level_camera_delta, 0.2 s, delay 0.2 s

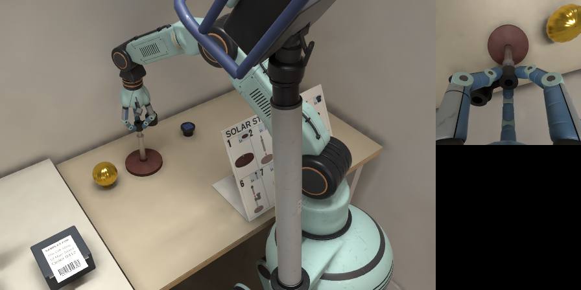R -244 840 1036, -1 100 0, -97 -1 23, 22, tips 0 -18 146, 17 9 146, -17 9 146. Base. Camera 1020, 1 67 74, 100 -2 0

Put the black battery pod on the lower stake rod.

R500509500500500500485t500513494i481488490m519490490
